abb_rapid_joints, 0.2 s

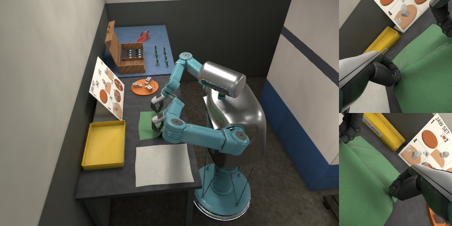R joints 111 72 -99 143 -127 76 -103, 452 -253 39, 0 0 -100, 100 -1 0, 0, tips 15 40 124, 21 52 126, 4 53 126. L joints 122 -1 -103 109 67 -84 112, 456 -73 48, 0 0 -100, -100 2 0, 0, tips 17 -45 123, 21 -60 124, 4 -53 125. Torso joints 183. Base. Camera 487 930 1089, -7 -74 -67, -99 11 -1
T_ROB_R: MoveAbsJ [110.5,72.1,-98.5,142.7,-127.0,76.5,-103.4], vmax, fine, tool0;
T_ROB_R: g_MoveTo 0.0;
T_ROB_R: Set_thumb [14.8,39.6,124.1];
T_ROB_R: Set_index [21.1,52.5,126.1];
T_ROB_R: Set_middle [4.1,52.6,125.5];
T_ROB_L: MoveAbsJ [121.7,-0.9,-103.5,108.9,67.0,-84.0,112.4], vmax, fine, tool0;
T_ROB_L: g_MoveTo 0.0;
T_ROB_L: Set_thumb [16.6,-44.9,122.5];
T_ROB_L: Set_index [21.1,-59.8,124.0];
T_ROB_L: Set_middle [4.4,-52.9,125.1];
Set_torso [183.0];
Set_base [0.0,0.0,0.0];

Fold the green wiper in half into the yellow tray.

T_ROB_R: MoveAbsJ [110.0,72.3,-98.8,142.7,-127.9,76.1,-103.2], vmax, fine, tool0;
T_ROB_R: g_MoveTo 50.1;
T_ROB_R: Set_thumb [14.8,10.6,124.1];
T_ROB_R: Set_index [21.2,80.5,126.1];
T_ROB_R: Set_middle [4.1,80.6,125.5];
T_ROB_L: MoveAbsJ [121.7,-0.9,-103.5,109.0,67.0,-84.0,112.4], vmax, fine, tool0;
T_ROB_L: Set_thumb [16.4,-53.0,119.4];
T_ROB_L: Set_index [20.9,-56.0,122.9];
T_ROB_L: Set_middle [4.3,-48.3,123.0];
